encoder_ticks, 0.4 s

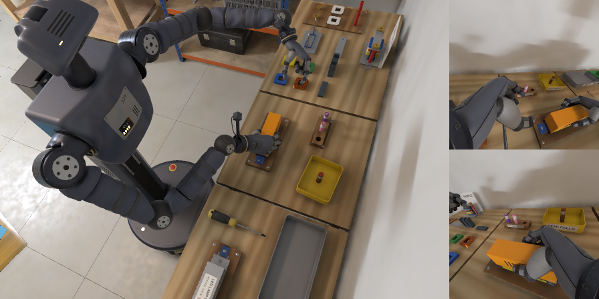R joints 35 0 -65 87 5 -49 93, 500 226 75, 2 75 -66, 100 -2 1, 41, tips 17 16 124, 22 71 125, 4 71 125, -13 71 122, -27 87 110. L joints 20 66 -13 77 117 -62 -6, 537 420 178, -4 -74 -67, -100 6 0, 32, tips 15 -14 125, 15 -79 126, 6 -43 74, -10 -40 66, -21 -39 60. Torso joints 713. Base. Camera 668 -363 1080, -27 41 -87, 93 35 -12
2443,2051,1308,3042,2101,1494,3109,41,17,16,124,22,71,125,4,71,125,-13,71,122,-27,87,110,2276,2803,1896,2924,3384,1342,1985,32,15,-14,125,15,-79,126,6,-43,74,-10,-40,66,-21,-39,60,713,0,0,2048

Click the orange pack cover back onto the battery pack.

2443,2047,1310,3045,2097,1481,3115,26,19,42,117,21,57,122,4,64,123,-12,67,121,-27,89,109,2273,2804,1897,2925,3385,1343,1984,33,16,-14,125,15,-79,126,6,-43,74,-10,-41,66,-21,-39,60,714,0,0,2048
